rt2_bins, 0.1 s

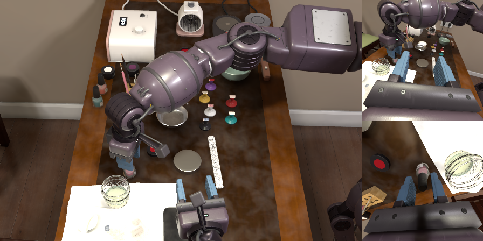R 929 -8 68, 0 -1 -100, 30 95 -1, 33. L 770 170 206, 19 -98 0, -98 -19 -2, 51. Camera 806 760 1047, 0 -68 -73, -100 -2 2

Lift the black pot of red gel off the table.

0 128 127 143 128 128 129 166 128 128 127 128 128 128 82
